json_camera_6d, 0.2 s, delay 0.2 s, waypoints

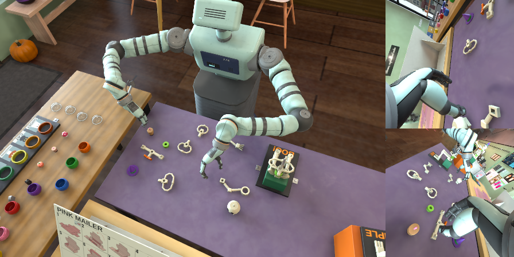R -228 -32 1191, 7 56 82, 71 55 -44, 21, tips 13 23 105, 18 57 106, 4 56 105. L 80 170 1063, 22 81 55, 87 -42 26, 58, tips 13 -4 105, 18 -75 106, 3 -75 105. Base. Camera 1098, -7 -56 -82
{"right": {"position": [-0.228, -0.032, 1.191], "rotation": [0.696, -0.621, 0.361, 0.715, 0.548, -0.435], "gripper": 0.021, "thumb": [0.013, 0.023, 0.105], "index": [0.018, 0.057, 0.106], "middle": [0.004, 0.056, 0.105]}, "left": {"position": [0.080, 0.170, 1.063], "rotation": [-0.439, -0.417, 0.796, 0.870, -0.418, 0.262], "gripper": 0.058, "thumb": [0.013, -0.004, 0.105], "index": [0.018, -0.075, 0.106], "middle": [0.003, -0.075, 0.105]}, "base": [0.000, 0.000, 0.000]}

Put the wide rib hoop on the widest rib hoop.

{"right": {"position": [-0.228, -0.032, 1.191], "rotation": [0.696, -0.621, 0.361, 0.715, 0.547, -0.436], "gripper": 0.022, "thumb": [0.013, 0.023, 0.105], "index": [0.017, 0.057, 0.105], "middle": [0.004, 0.056, 0.105]}, "left": {"position": [-0.047, 0.189, 1.109], "rotation": [-0.063, -0.534, 0.843, 0.997, -0.076, 0.027], "gripper": 0.058, "thumb": [0.013, -0.004, 0.105], "index": [0.018, -0.075, 0.106], "middle": [0.003, -0.075, 0.105]}, "base": [0.000, -0.001, 0.000]}
